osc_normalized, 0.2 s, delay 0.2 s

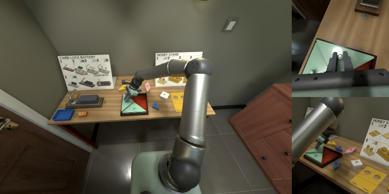R 495 272 70, -22 54 -81, 92 38 0, 14. Camera 10 145 651, 66 -4 -75, -6 -100 0

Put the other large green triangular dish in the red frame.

[0.000, 0.001, -0.018, 0.000, 0.000, 0.000, 1.00]
